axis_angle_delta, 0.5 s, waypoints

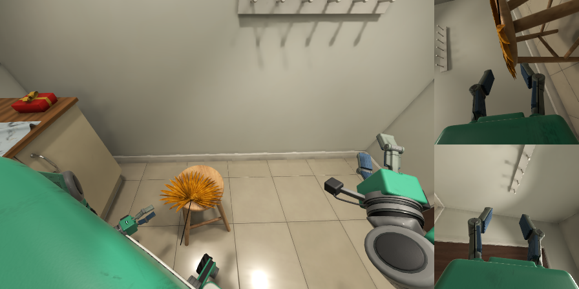R 496 -133 1003, 99 14 9, -9 -1 100, 54. L 230 481 477, 95 -28 -16, -15 4 -99, 52. Base. Camera 112 44 1258, 61 36 -70, 50 -86 0

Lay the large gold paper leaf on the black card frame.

right position: 0.0 0.0 0.0
left position: 0.6 0.0 -1.8; rotation: 0.21 0.57 0.79 1.1
base: 0.0 0.0 0.0
